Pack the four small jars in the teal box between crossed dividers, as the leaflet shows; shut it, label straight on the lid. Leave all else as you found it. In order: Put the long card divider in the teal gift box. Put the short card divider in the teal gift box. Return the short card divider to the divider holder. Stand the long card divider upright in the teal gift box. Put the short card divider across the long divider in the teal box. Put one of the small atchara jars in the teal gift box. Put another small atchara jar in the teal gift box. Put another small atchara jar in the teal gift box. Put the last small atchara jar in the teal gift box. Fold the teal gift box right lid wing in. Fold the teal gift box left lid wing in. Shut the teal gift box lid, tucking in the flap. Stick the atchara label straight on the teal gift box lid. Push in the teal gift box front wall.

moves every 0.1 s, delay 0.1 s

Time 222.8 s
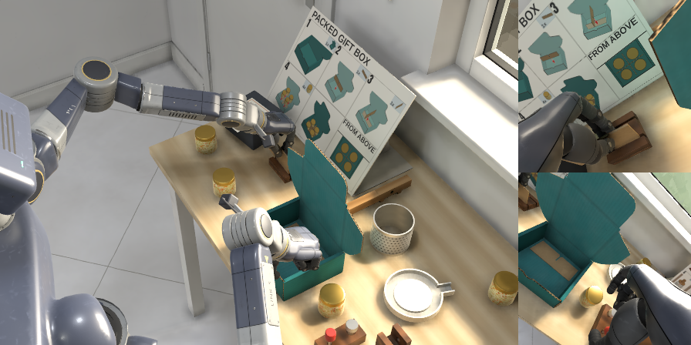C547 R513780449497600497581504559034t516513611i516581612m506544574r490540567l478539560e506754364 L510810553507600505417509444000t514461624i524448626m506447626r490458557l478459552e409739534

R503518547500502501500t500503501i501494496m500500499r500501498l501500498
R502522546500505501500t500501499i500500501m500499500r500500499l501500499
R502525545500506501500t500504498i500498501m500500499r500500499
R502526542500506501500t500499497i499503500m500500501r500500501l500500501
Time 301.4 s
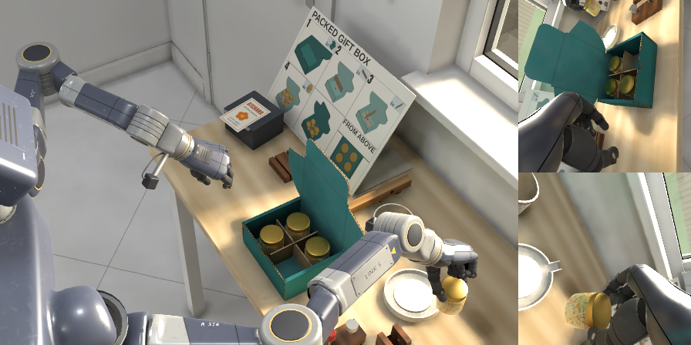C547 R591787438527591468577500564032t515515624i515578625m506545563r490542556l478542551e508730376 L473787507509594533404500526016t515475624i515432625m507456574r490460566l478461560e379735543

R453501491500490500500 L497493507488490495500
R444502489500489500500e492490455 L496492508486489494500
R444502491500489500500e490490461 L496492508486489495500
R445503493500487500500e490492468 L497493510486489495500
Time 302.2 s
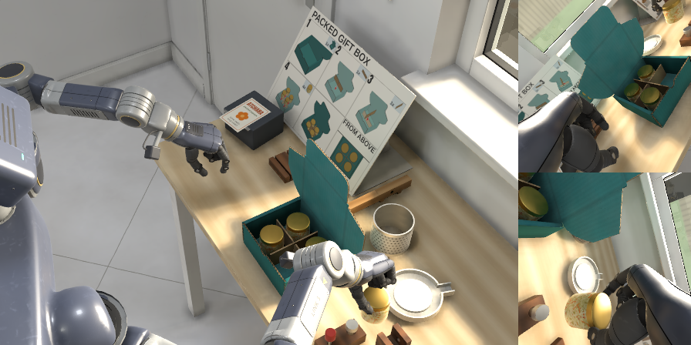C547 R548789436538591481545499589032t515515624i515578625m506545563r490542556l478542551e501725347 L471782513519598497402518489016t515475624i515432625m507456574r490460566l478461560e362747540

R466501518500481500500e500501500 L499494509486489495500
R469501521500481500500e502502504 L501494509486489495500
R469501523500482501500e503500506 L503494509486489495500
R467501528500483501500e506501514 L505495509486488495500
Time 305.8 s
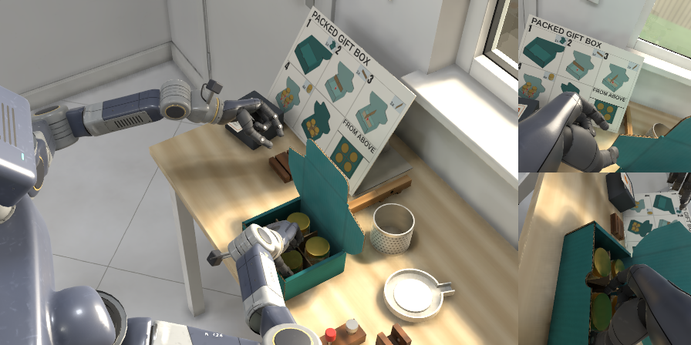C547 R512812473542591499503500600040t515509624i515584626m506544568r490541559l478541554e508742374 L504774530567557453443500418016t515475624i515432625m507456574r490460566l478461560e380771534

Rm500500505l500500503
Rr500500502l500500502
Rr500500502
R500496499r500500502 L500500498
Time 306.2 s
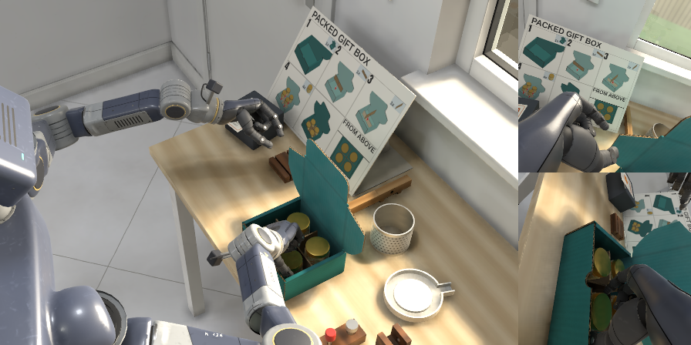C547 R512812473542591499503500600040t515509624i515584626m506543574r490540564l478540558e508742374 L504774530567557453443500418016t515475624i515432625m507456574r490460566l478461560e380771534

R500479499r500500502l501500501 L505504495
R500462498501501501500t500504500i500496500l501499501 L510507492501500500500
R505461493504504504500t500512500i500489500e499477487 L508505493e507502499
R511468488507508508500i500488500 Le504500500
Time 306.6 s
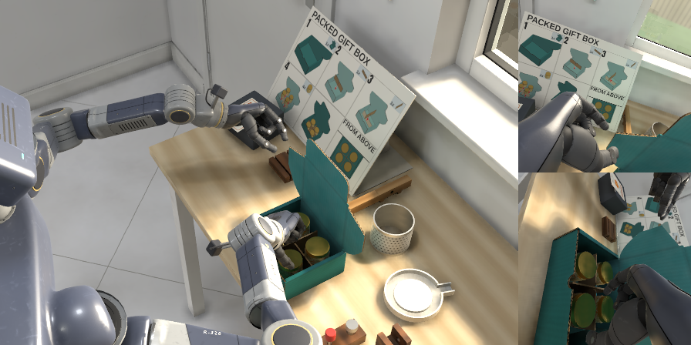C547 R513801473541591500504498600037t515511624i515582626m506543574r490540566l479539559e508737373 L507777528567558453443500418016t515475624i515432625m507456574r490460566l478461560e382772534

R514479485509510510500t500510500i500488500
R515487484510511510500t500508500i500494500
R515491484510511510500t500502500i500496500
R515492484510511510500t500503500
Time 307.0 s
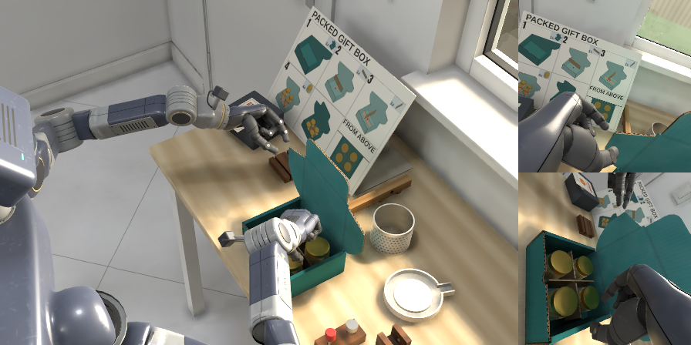C547 R519793467528596507521487597018t515523625i515570626m507543574r490540566l479539559e507734361 L508777528567558454443500418016t515475624i515432625m507456574r490460566l478461560e383772534

R515493484509511510500t500502499i500495499
R515493484509512510500t500502500i500499500e493506480
R515493484510512510500
R515492484510511510500
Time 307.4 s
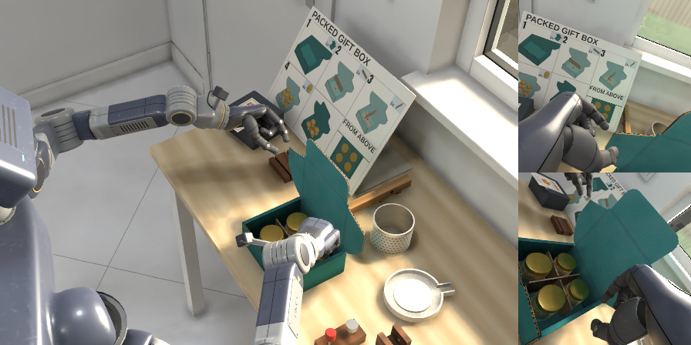C547 R526790460514597519542477588015t515525624i515567626m507543574r490540566l479539559e503739348 L508777528567558454443500418016t515475624i515432625m507456574r490460566l478461560e383772534

R515492485510511511500 L499499499
R515493486510511510500
R514494487510511510500
R513493489510511510500e493508491
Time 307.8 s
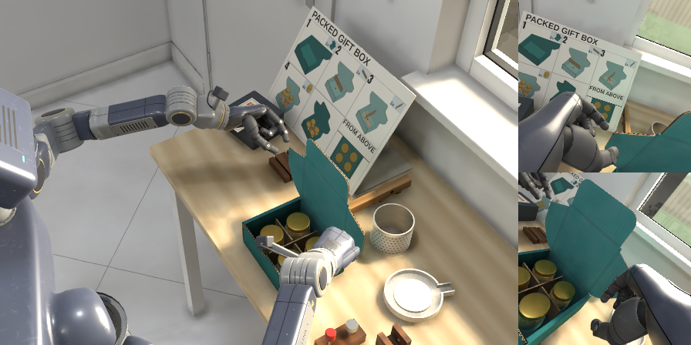C547 R533787454502595532560473575015t515525625i515568626m507543574r490540566l479539559e499745341 L508777527567558454443500418016t515475624i515432625m507456574r490460566l478461560e383772534

R512493492509511510500
R511494494509511510500
R510495495510511510500
R510494497510511510500
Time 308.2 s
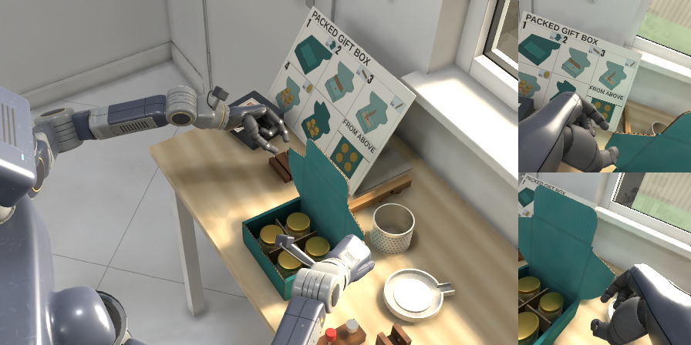C547 R538784452494589546576474560015t515525625i515568626m507543574r490540566l479539559e496749337 L508777528567558454443500418016t515475624i515432625m507456574r490460566l478461560e383772534

R509494499510512510500
R509494500510512510500
R508495502510511510500
R508495504509511510500e500510505
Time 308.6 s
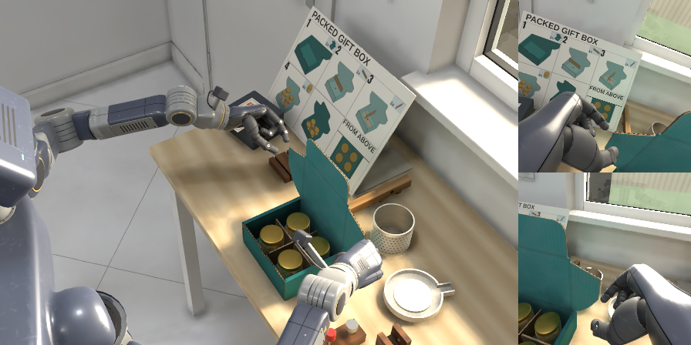C547 R542781453490579560588479542015t515525625i515568626m507543574r490540566l479539559e494755338 L508777528567558454443500418016t515475624i515432625m507456574r490460566l478461560e383772534

R507495505509511510500e500510505
R507494505510511510500e500513508
R506495505510511510500e499515508
R506495505510511510500e499515509
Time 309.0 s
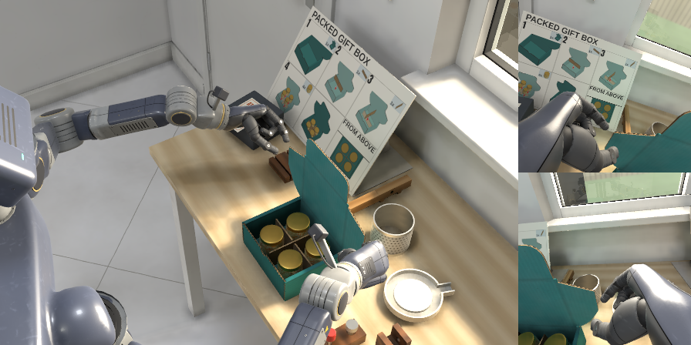C547 R545779455490570571596488526015t515525625i515568626m507543574r490540566l479539559e494759339 L508777528567558454443500418016t515475624i515432625m507456574r490460566l478461560e383772534

R506495505510511510500e499515510
R506495505509511509500e499514510
R503497503505507506500
R500499501502502502500
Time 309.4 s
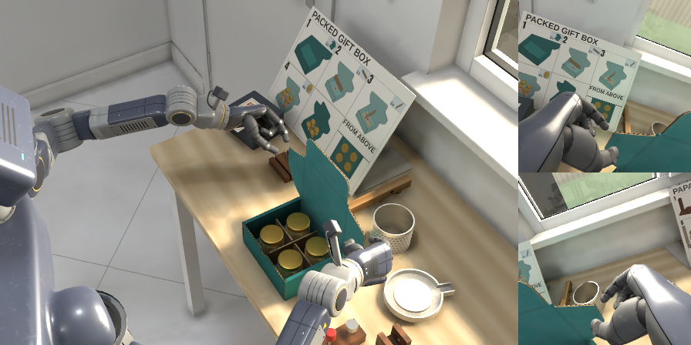C547 R548777458492558581600500510015t515525625i515568626m507543574r490540566l479539559e493765343 L508777528567558454443500418016t515475624i515432625m507456574r490460566l478461560e383772534

hold
R499499499
R499500500t500501500i500498500 L500500498t500499500i500501500
R498505508t501506499i501494499m500500499r500500499 L507505494t500494499i500505499r500500499l500500499
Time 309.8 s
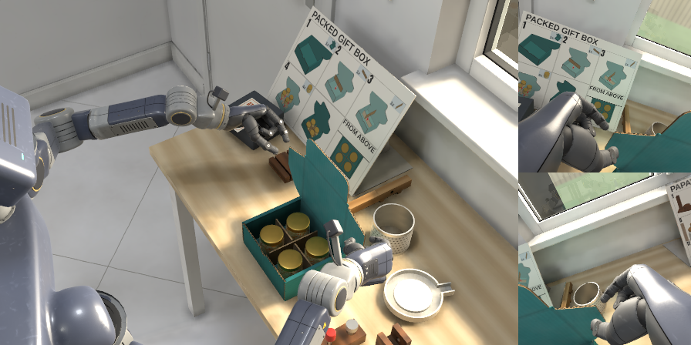C547 R548777458493557582600500509015t515525625i515568626m507543574r490540566l479539559e493766344 L508777527567558454443501418016t515475624i515432625m507456574r490460566l478461560e383772533

R497511516500501500500t500501500i500499500m500500501r499500500 L515511489499501500500t500499500i499501500r500501500l501500500
R498513519t500501500r499500500 L517514488t500495499i500505499r500500499l500500499
R498512516i499502500m500500501r500500501 L514512489t500501500i500499500r500500501l500500501
R498506509 L507506494i500499500
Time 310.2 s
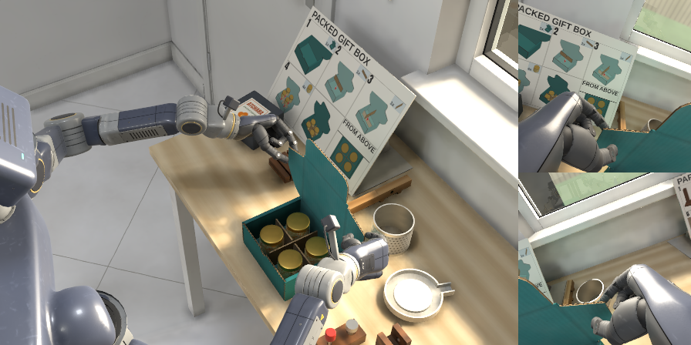C547 R547782465493557582600500508012t515528624i515566626m507543575r490540566l479539559e494770350 L515782523567557452442500418010t515471624i515436625m507456574r490460566l478461559e389774531

R498501502500500499500 L501501497
hold
Rt500505500i500496500 Lt500497500i500503500
Li500504500
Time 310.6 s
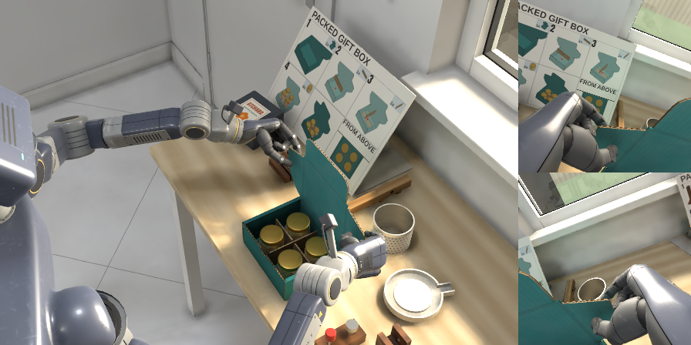C547 R547783466493557582600500508011t515528624i515566625m507543575r490540567l479539559e494771351 L515783522567557453442500418012t515472624i515435625m507456574r490460567l478461560e389775531

Rt500505500i501495500 Lt500496500
Rt500505500i501495500 Lt500497500i500504500
Rt500504500i501495500 Lt500497500i500504500
Rt500504500i500495500 Lt500497500i500504500
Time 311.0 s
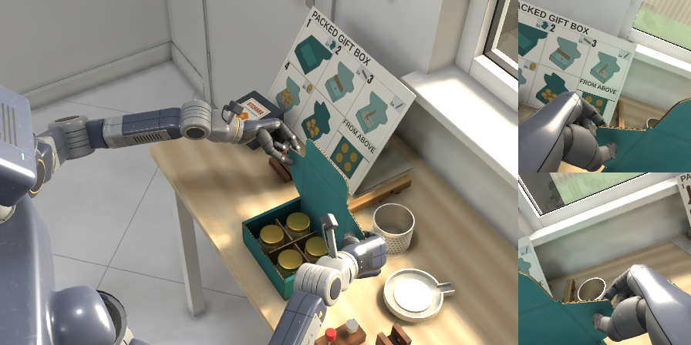C547 R547783466493557582600500508003t515534624i516560625m507543575r490540567l479539559e494771351 L515783522567557453442500418006t515468624i515439625m507456574r490460567l478461560e389775531

Rt500505500i500495500 Lt500497500i501504500
Ri500495500 Lt500497500i501504500
Rt500505500i501495500 Lt500497500i501504500
Rt500501500r500500499 Lt500497500i500504500
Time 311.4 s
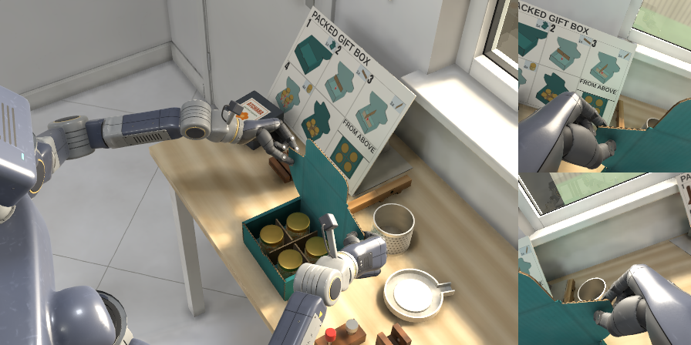C547 R547783466493557582600500508000t515538625i516555626m507543575r490540567l479539559e494771351 L515783522567557453442500418000t515464624i517444625m507456574r490460567l478461560e389775531

Rt500508497i501492497m500500498r500500498 Lt500497500i500504500
Rt501516493i502485493m500500497r500500497l500500498 Lt500497501i500505500
Rt502521491i503482491m500500497r500500497l501500497 Lt500499501i500500499
Rm500500497r500500497 Lt500494498i501507497r500500499l501500499
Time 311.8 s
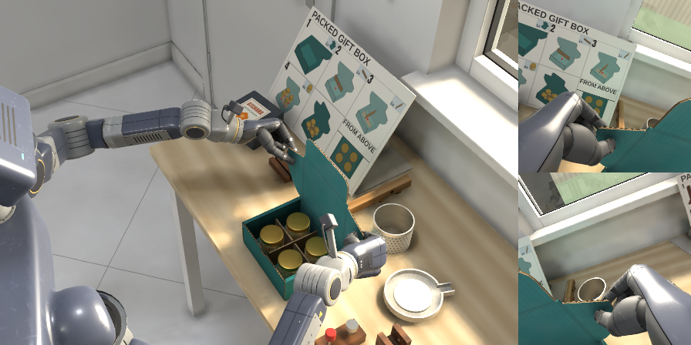C547 R547783466493557582600500508000t515540624i516553625m507543572r490540564l479539558e494770351 L515783522567557453442500418000t515463625i516446626m507456574r490460567l478461560e389775531

Ri503482492m500500497r500500497l501501497 Lt501486494i502514494m500500497r500500497l501500497
Rm500500497r500500497 Lt502481491i504520491
Rt503518493m500500497r500500497l500500498 Li503518492m500500497r500500497
Rm500500497r500500497l500500498 Li504518492m500500497r500500497l501500497
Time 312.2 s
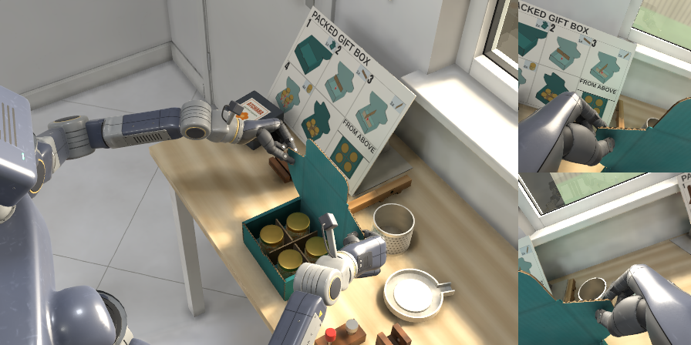C547 R547783466493557582600500509000t514541624i517553625m507543569r490540561l479540555e494771351 L515783522567557452442500418000t515461624i517448625m507456571r490460564l479461557e389775531

Li503518492m500500497r500500497
Rt506519492m500500497r500501497l500501498 Lt502483493m500500497r500500497
Lt503482493m500500497r500500497l500500498
R499500498 L498499499
R494500498500502500500m500501498r499501499l500501499 L496499494500498500500m500500497r500499497l500500498
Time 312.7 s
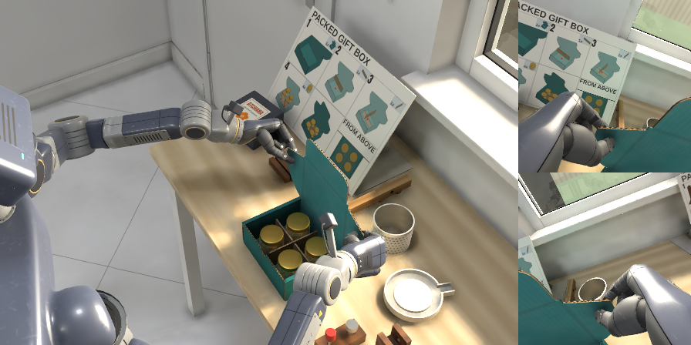C547 R547783466493557582600500509000t514541624i517553625m507544565r490541557l479540552e494770351 L515783522567557452442500418000t515461623i517449625m507456567r491460560l479461555e389775531

R487500498500505500500e496509502 L493499489500495500500
R482500499500509500500 L490499484500492500500
R478500502500511500500m500501499r500502499l500501499 L490499479500489500500m500499498r499499499l500499499e503518486
R475501506500513500500 L491500476500486499500t506485494i503519491r499499499e509519483
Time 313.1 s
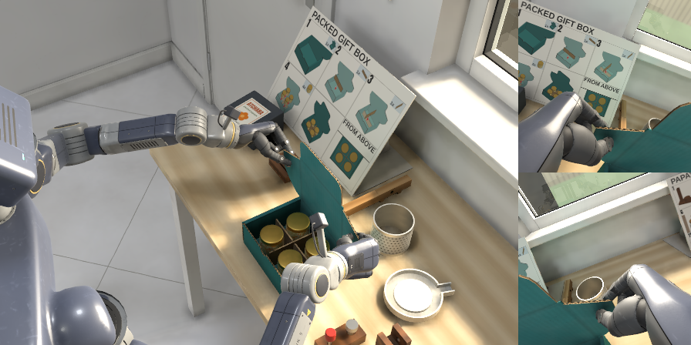C547 R544783465500558582600499500000t513542623i517553625m507545563r490541557l478541551e492775351 L512783520570558458449500414000t513459623i517448625m507456565r491459558l479461553e389779528

R473501509500515500500t508516494 L493501473500485499500
R471501511501516501500t510512495 L495501470500485500500t509490496i503521491r500499499l500499499
R472502513501515501500t506512495i504477490 L497501468500486500500t506489496
R474504516501512500500e501507531 L500503468500488500500
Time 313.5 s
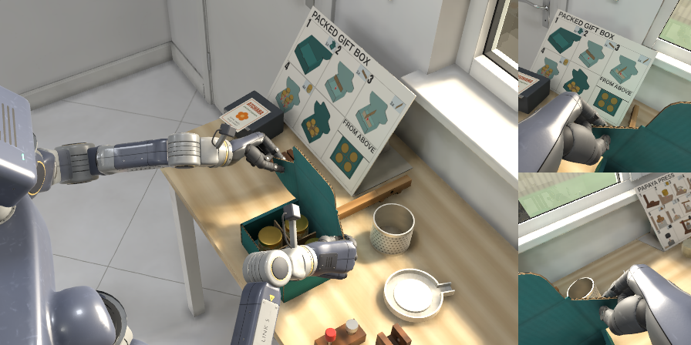C547 R536783465520558579597499476000t512548621i516559627m507545562r490543556l478542551e488784359 L509783514578558477471500404000t512455621i516444626m507455563r490458557l479459552e393787521

R480505513500511500500t502515494i504477491 L502504475500489500500
R483505512500509501500 L503505479499491500500t502483493i503522491r500499499l500499500
R484505512500507501500t501518492i504478491 L503505480499493500500
R488505510 L504504483
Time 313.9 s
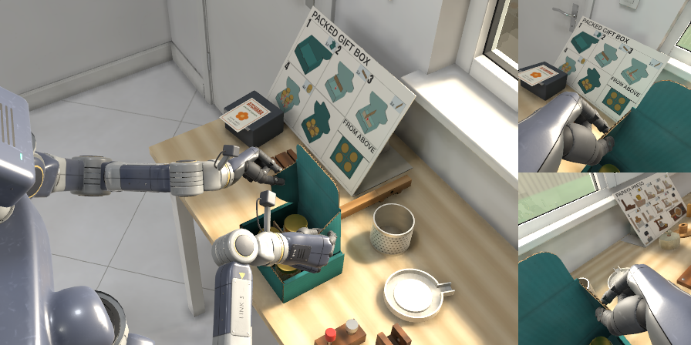C547 R529783469537557573590499456000t515544623i515559627m507545563r490543556l478542551e488787373 L508784506582557494492501400000t515459623i516443627m507455563r490457556l478458551e403790514

Rt500516493i504475490 Lt500484494i504524490
hold
hold
Rt497515493 Li505527489
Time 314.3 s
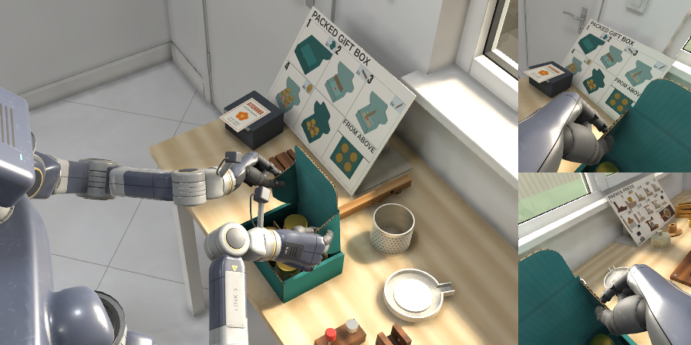C547 R528784469539557572588499453000t518544623i520561627m507545563r490543556l478542551e488787374 L508784504582557497496501400000t515458623i515441627m507455563r490457556l478458551e405790513

R492502511 L504504489
R490502514 L506504486t499486494
R490502515t499515494i500473489 L507504485
Lt502486494i505527489
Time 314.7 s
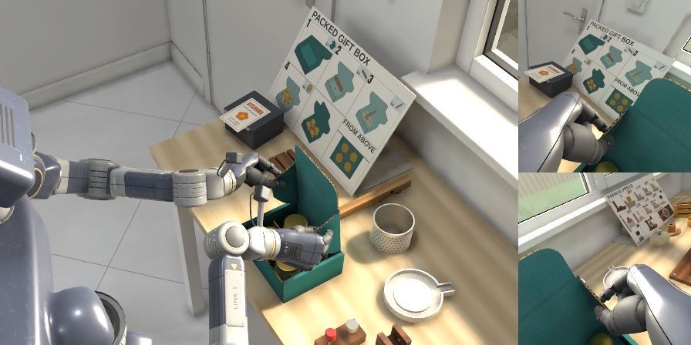C547 R528784470540558571588499452000t518545623i520562628m507545563r490543556l478542551e488787376 L508784504582557498496502400000t515458623i515440627m507455563r490457556l478458551e406790513

hold
L505505487498505500500
hold
hold
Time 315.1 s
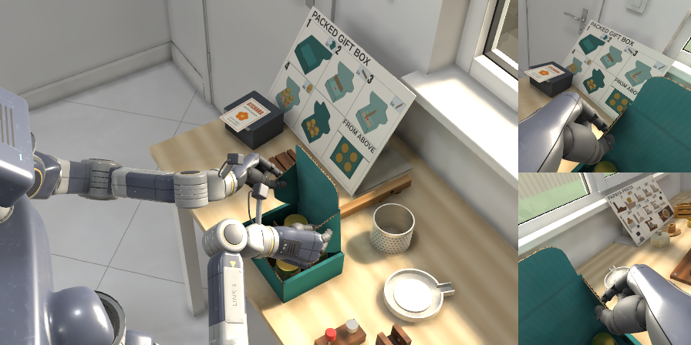C547 R528784470541557571588498452000t518545623i517563628m507545563r490543556l478542551e488787376 L509783503582557498497502400000t517457623i515439627m507455563r490457556l478458551e406790513

R486510506502495501500 L499510485e496503499
R480516503503495500500 L493516481e489508497
R478519502 L490520481498505499500e483512493
R480520502502494502500 L491522483498505497500
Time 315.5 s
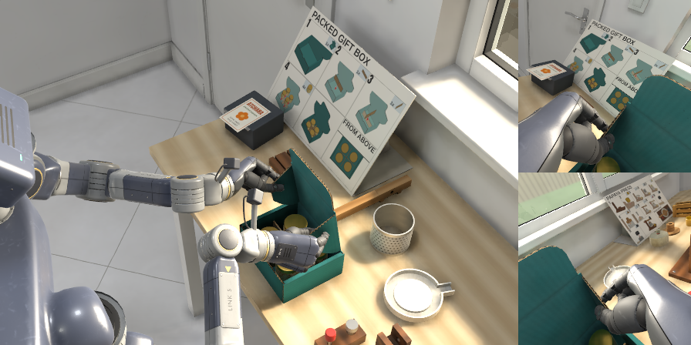C547 R524786469542555573587497451000t517545623i517564628m507545563r490543556l478542551e484790373 L505786501583556498497502400000t517456622i515438628m507455563r490457556l478458551e402793511

R483523502e488510487 L492524485498505495500
R485523502500493502500 L493525488497506493500
R488522500500492502500 L493524492497508491500
R492519498500492503500 L493521495497508489500e456513484
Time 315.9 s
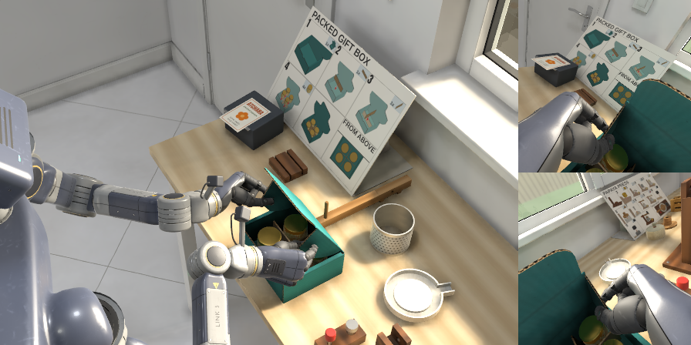C547 R519793466541554574588498453000t517545623i517564628m507545563r490543556l478542551e480794369 L501793498587549497495502400000t517457622i515438628m507455563r490457556l478458551e392799507

R497514494500491502500 L493516501496509487500e458506490
R501510492500491502500 L493512505496509488500e463500498
R501506495 L495509504497506494500t502484494i505527490e478497502
Rt501518492i502475490 Li504524491e491497504
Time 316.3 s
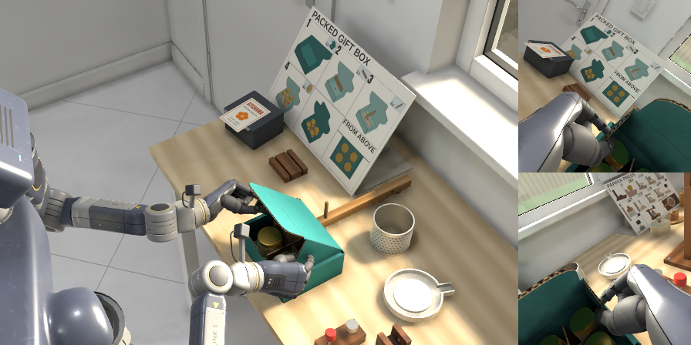C547 R519798463534554577592498461000t517541624i518561627m507545563r490543556l478542551e475795360 L498798499594532488487501401000t517463624i516441627m507455563r490457556l478458551e375803501

hold
Ri501478491 Lt498478492i504521492
Rt498516494i499482493 Lt497479492i503520492
Rt499505499i500495499 Lt496481493i502519493
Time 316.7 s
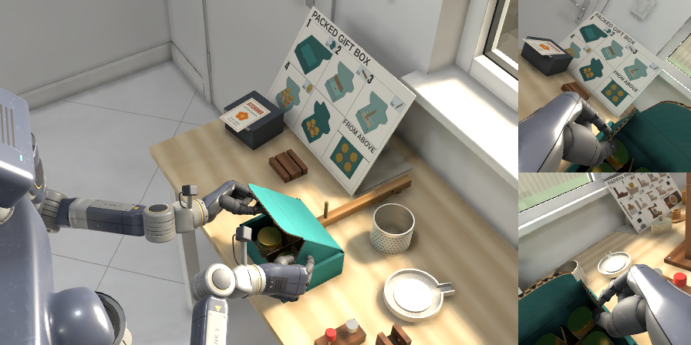C547 R519798462533554577592499462000t519539624i519559627m507545563r490543556l478542551e475795359 L498799499594531487486501401001t520464624i517442627m507455563r490457556l478458551e374802501

R500502499t500499501i504502501 Lt495482494
Rt500498500i503503500 Lt495483494i501517494
Rt499498499i501504500 Lt496484494
Rt498498499i500505500 Li501516494
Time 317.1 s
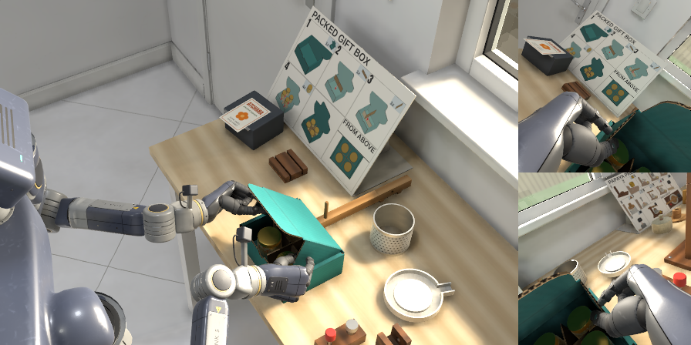C547 R519799462532554578593500462003t520535625i519560627m507545563r490543556l478542551e475795359 L498799499594531487486500401001t520464624i518442627m507455563r490457556l478458551e374802501

Rt497494499i498507499m500499505r500498504l500498504 Lt498484495
R499500500500499500500t495493500i497503499m500498507r500499503l500499503 Lt498484495i503515495
Rt495494500i497500499m500499508r500498507l501498506 Li502515495
Rt496496500m500499507r500500504l501499502
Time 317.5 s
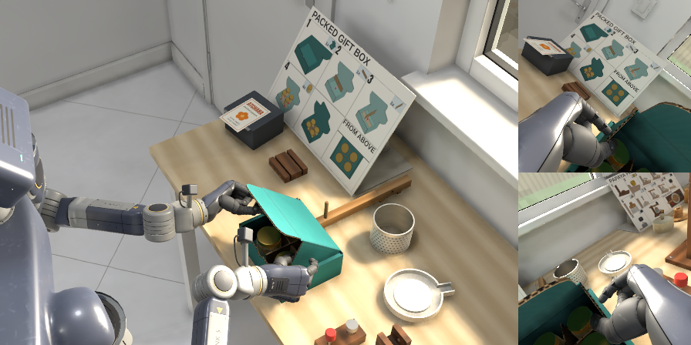C547 R519799462531554578593500463011t518529624i518566626m507544567r490542559l478541553e475795358 L497799500594531487486500401001t518464624i516442627m507455563r490457556l478458551e373802501

R497499499t498499500m500500502r500500504l501498503
R488499493t500501500i499499500m499500502r500500502l501499503
R479497486499499500500t501497500i499505500m499500502r500500502e491502487
R483490485496496500500t501489500i499513500r500500502l500500502e501493485 L499502500500502500500
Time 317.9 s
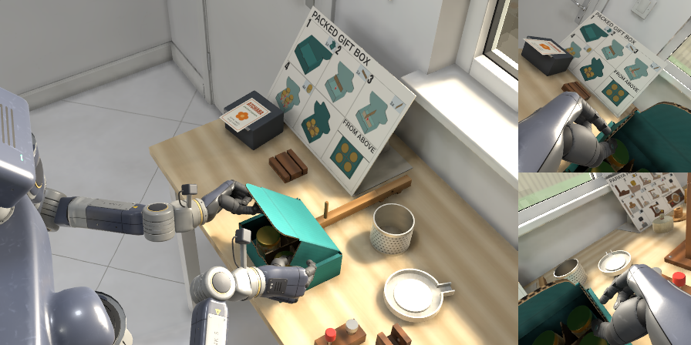C547 R515799460531555578593500464013t514527624i516565626m506543572r490541564l479539558e473796355 L497799500594531486486500401000t518464624i516442627m507455563r490457556l478458551e373802501

R492484488492491499500t501483500i500519499r500500502
R501480491488488499500r500499501l500500501 L500502500
R506478494487487499500r500499501
R507477496487487499500i500502500
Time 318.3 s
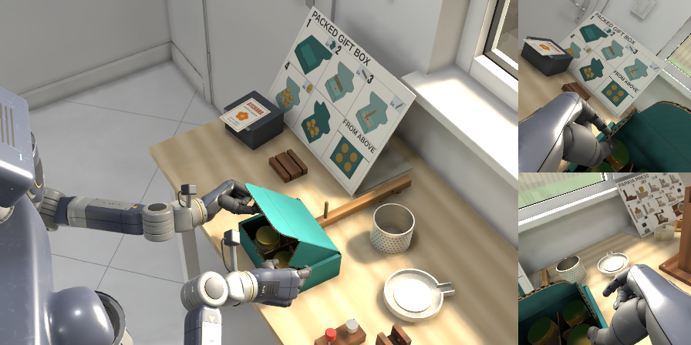C547 R513793455523563575597495474035t515512624i515582625m506543574r490541566l479539559e478790351 L497799500594531486485501401000t518463624i516442627m507455563r490457556l478458551e373802501

R507477496487487499500e529465493 Li502514496
R507477495487486499500e527462492
R507477495487486500500e524462493
R507477496488487500500e520462496
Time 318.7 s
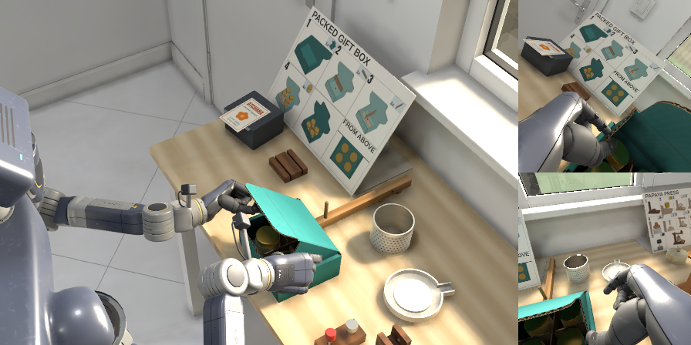C547 R516783452508578562600491499039t515509624i515584625m506543574r490540566l479539559e492771347 L497799500594531486485501401000t517463624i515441627m507455563r490457556l478458551e373802502

R507477497488487499500
R507478497487487499500
R506478497487487499500
R505480500487487499500
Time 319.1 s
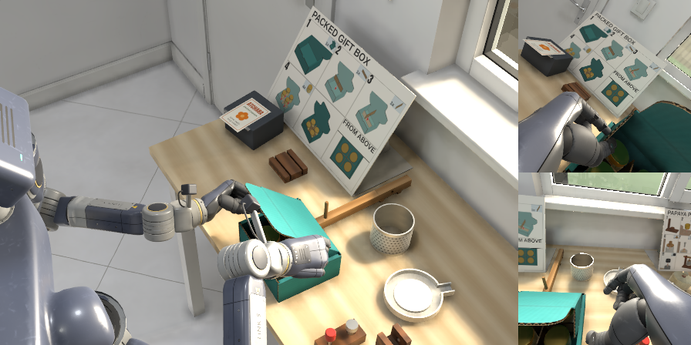C547 R519773450498589546598491520039t515509624i515584625m506543574r490540566l479539560e499755347 L497799500594531486485501401000t517463624i515441627m507455563r490457556l478458551e373802501

R504482505488486499500
R502485512488486499500
R500489519487487499500
R498493527487487499500e514474536
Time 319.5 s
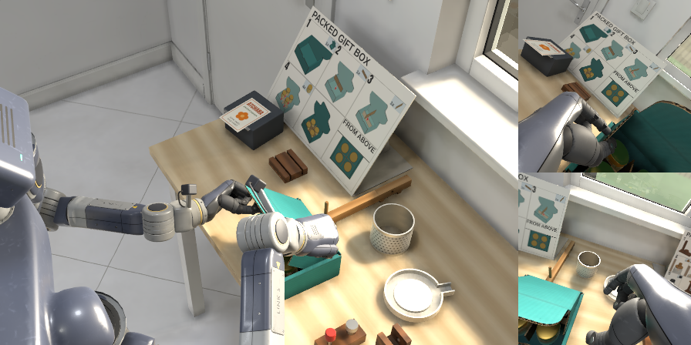C547 R521767452493595530592495539039t515509624i515584625m506543574r490540566l479539560e503746351 L497799500594531486485501401000t517462624i515441627m507455563r490457556l478458551e373802501

R497497534487487499500e512475541 Le500499502
R495499537488487499500e509479546
R495499537488487499500e505483548
R494500537488487499500e501485550 Le500499503
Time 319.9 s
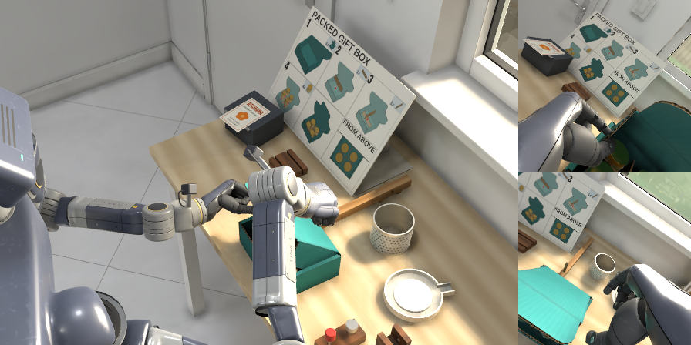C547 R519766467489599506581505558039t515509624i515584625m506543574r490540566l479539560e508734374 L497799500594531486485501401000t517462624i515441627m507455563r490457556l478458551e373801501

R495499535489488499500e497484548
R496500521493493499500e497492530 Le500501504
R498499507
hold
